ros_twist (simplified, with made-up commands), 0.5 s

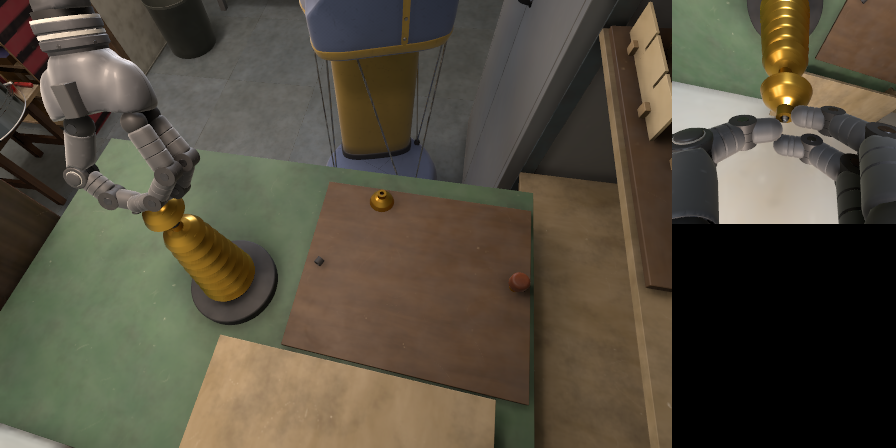R 795 -366 1259, 52 1 -85, 3 100 3, 0, tips 0 -13 159, 15 16 160, -15 1 157. Base. Camera 1039 -103 1624, -47 -7 -88, 5 99 -10

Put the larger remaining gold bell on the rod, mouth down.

twist: {linear: {x: 0.001, y: 0.000, z: -0.071}, angular: {x: 0.00, y: 0.00, z: 0.00}}
gripper: {position: 0.000}
thumb: {thumb_x: 0.000, thumb_y: -0.013, thumb_z: 0.009}
index: {index_x: 0.000, index_y: 0.014, index_z: 0.005}
middle: {middle_x: 0.000, middle_y: 0.000, middle_z: 0.000}
cmd_vel: {linear: {x: 0.000, y: 0.000}, angular: {z: 0.000}}
